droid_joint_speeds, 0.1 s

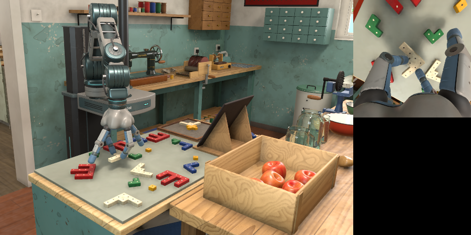R joints 67 -39 33 103 0 44 -28, 473 -342 62, 0 0 -100, 100 -1 0, 32, tips 0 -25 157, 109 0 150, 0 25 157, -109 0 150. Torso joints 590. Base. Camera 1306 -1052 507, -61 74 -28, 77 64 3

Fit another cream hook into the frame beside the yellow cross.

[0.00, 0.00, 0.00, 0.00, 0.00, 0.00, 0.00, 0.89, 0.000, 0.000, 0.000, -0.021, 0.000, 0.015, 0.000, 0.000, 0.000, -0.022, 0.000, -0.006, 0.000, 0.000, 0.000, 0.00]
